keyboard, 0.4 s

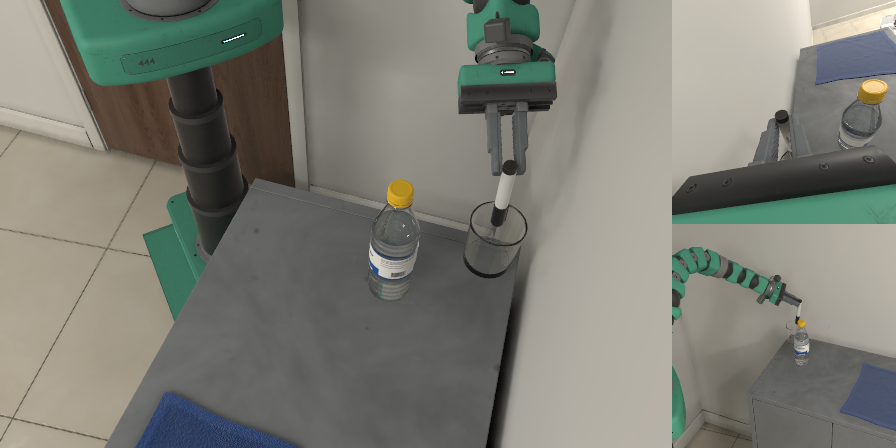R 206 519 492, -1 47 -88, -99 11 7, 16. Camera 1648, 0 79 61, 100 0 0

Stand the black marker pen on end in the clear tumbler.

> d1 f65 x7
